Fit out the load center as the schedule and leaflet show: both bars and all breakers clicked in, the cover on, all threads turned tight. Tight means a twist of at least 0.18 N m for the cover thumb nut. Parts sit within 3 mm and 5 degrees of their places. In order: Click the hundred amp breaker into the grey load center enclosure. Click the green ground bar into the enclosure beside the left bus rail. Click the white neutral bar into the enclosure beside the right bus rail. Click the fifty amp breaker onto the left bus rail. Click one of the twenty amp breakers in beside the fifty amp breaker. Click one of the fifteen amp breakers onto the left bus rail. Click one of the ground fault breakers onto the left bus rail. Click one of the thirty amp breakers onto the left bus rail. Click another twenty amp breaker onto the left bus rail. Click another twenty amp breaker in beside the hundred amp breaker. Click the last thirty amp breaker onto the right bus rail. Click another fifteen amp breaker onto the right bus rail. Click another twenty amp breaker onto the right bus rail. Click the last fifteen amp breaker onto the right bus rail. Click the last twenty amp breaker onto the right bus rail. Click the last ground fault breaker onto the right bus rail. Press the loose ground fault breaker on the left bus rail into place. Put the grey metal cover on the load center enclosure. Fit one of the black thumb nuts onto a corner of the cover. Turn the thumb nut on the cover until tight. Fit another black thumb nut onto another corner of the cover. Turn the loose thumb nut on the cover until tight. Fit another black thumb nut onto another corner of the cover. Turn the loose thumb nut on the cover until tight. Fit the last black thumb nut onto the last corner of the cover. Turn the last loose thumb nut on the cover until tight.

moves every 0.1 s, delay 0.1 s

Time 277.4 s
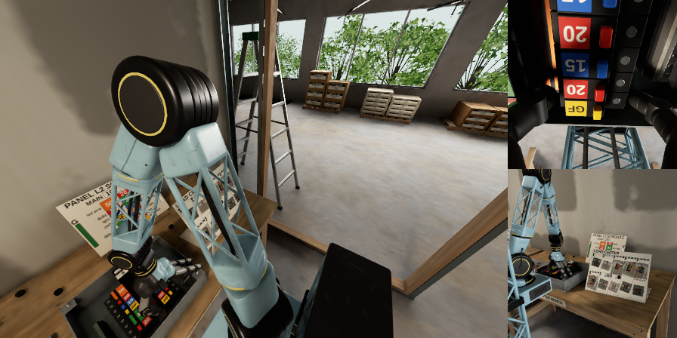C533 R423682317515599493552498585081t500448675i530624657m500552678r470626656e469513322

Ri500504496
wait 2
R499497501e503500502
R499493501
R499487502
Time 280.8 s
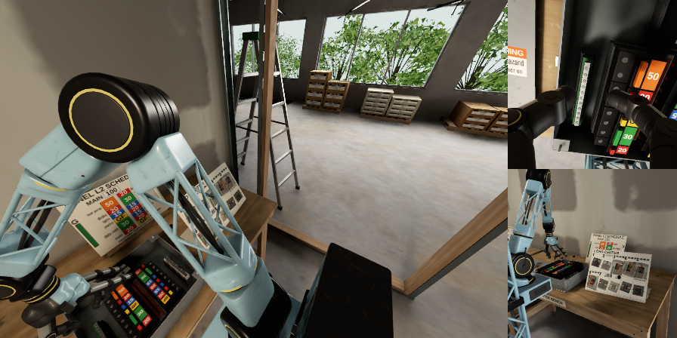C533 R371664298500600500536499593039t500468676i530624657m500530678r470625657e453518318

R516502505501452500500t500487500m500513500e511500518
R515502505501451500500t500487500m500512500e511501518
R515501504501451500500t500488500m500511500e511501517
R514501503501450500500t500492500e511502519
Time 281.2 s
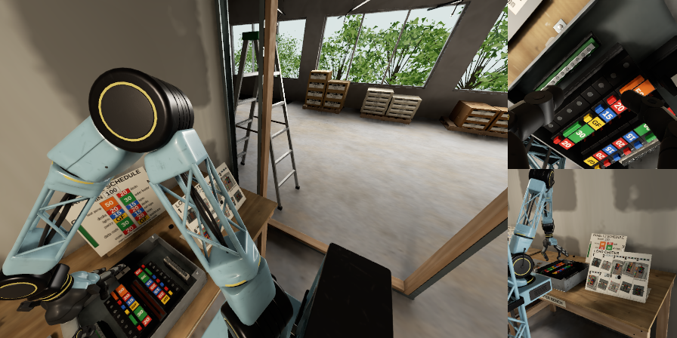C533 R377665300499600502468497595068t500453676i530624657m500545678r470625657e458517324

R513501504500451500500e512503521
R514502505500451500500e512505523
R513502504500451500500e512507526
R513502504500451501500e512508529
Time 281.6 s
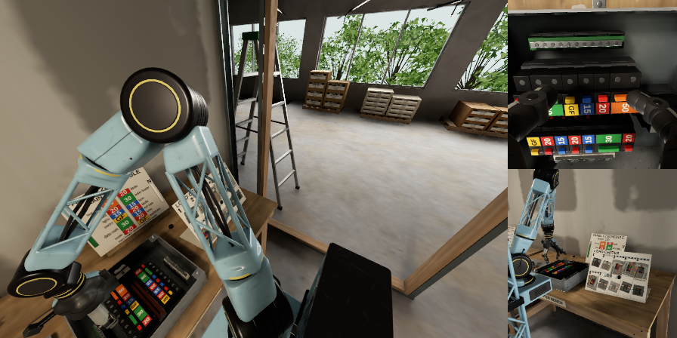C533 R383665301497600502414496551079t500448676i530624657m500550678r470625657e464518332

R513502504500451501500e512511533
R514503504500451501500e511515537
R513504504500451500500e510520542
R513505505500451500500e509524544
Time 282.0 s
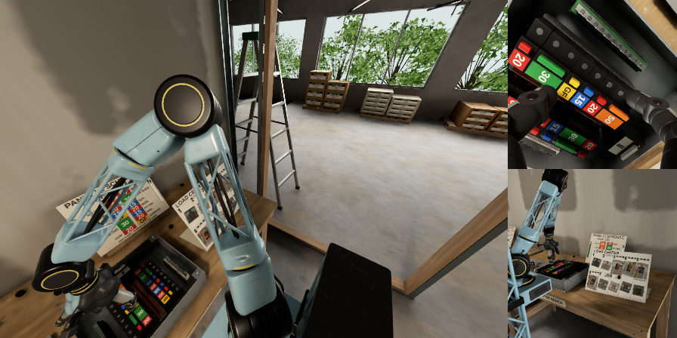C533 R388666303494600499402494483079t500448676i530624657m500550678r470625657e469522345

R513507505499452500500e508528546
R513510504499454500500e505530545
R509513502499463500500e499528536
R505514500499474500500e494522524
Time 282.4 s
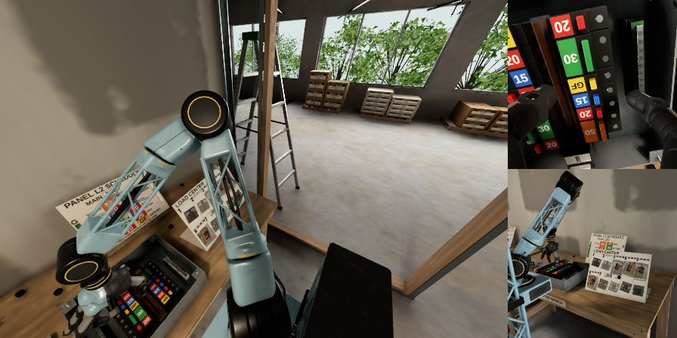C533 R393669304495600495434493425079t500448676i530624657m500550678r470625657e472533364

R502509499500487500500e494512512
hold
R500500500
hold
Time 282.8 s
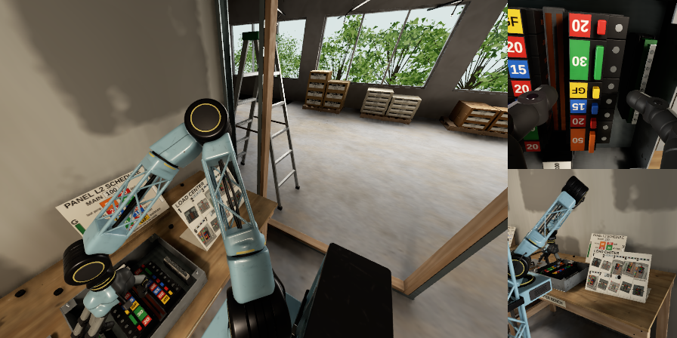C533 R394672304496600494448493415079t500448676i530624657m500550678r470625657e470539370

hold
hold
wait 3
R499509500
R498518501
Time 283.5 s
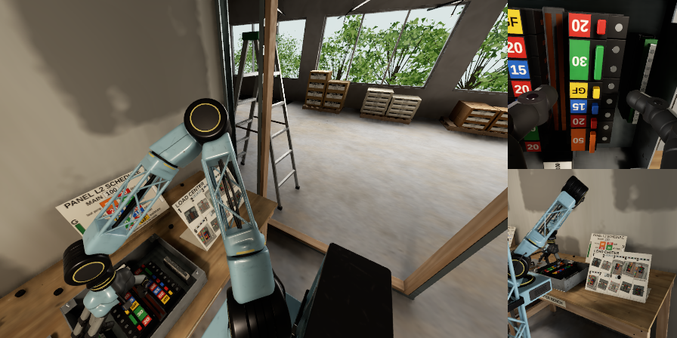C533 R394672304496600494447493415079t500448676i530624657m500550678r470625657e470539370

R498523500
R499520499
R500516498
R500511500
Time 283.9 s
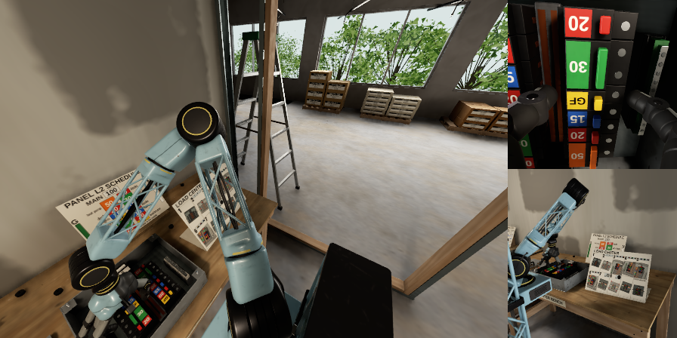C533 R393680304497600494447493415079t500448676i530624657m500550678r470625657e464542370

R500505500
hold
hold
Rt500503500m500496500
